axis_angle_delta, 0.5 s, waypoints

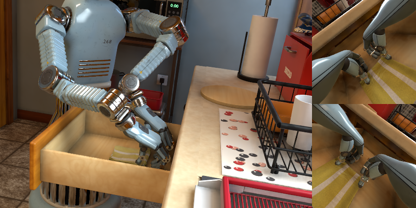R 651 -77 743, -18 -9 -98, 49 86 -17, 33, tips 16 64 127, 25 114 127, 7 113 127, -11 114 122, -27 116 106. L 587 -15 741, -10 -18 -98, -85 -49 17, 35, tips 16 -63 129, 25 -114 128, 7 -114 127, -11 -114 122, -28 -116 107. Camera 1481 -729 1302, -74 59 -32, 59 80 11

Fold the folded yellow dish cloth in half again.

right position: 1.0 0.9 2.1; rotation: -0.39 -0.91 -0.14 0.1; gripper: 3.1; thumb: 0.0 0.1 -0.1; index: 0.0 0.0 0.0; middle: 0.0 0.0 0.0; ring: 0.0 0.0 0.0; little: 0.0 0.0 0.0
left position: 0.9 1.1 2.2; gripper: 3.2; thumb: 0.1 -0.2 -0.2; index: 0.0 0.0 0.0; middle: 0.0 0.0 0.0; ring: 0.0 0.0 0.0; little: 0.0 0.0 0.0
